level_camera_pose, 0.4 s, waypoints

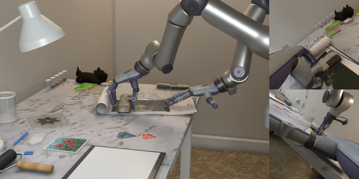R 225 570 1704, -34 94 2, -94 -34 6, 106, tips 134 1 35, 32 149 117, 6 158 122, -21 151 116. L -45 522 1728, -9 100 3, 97 9 -21, 57, tips 16 -14 137, 26 -88 138, 6 -87 138, -15 -85 134. Camera 1284, 0 26 96, 100 0 0
R556643676466594502406466506106t500500500i500500500m500500500r500500500 L489630682491600503597509479057t500500500i500500500m500500500r500500500

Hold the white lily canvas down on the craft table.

R556645676466594502406466506106 L489631682491600503597509479064t500502500i500498500m500492500r499494499
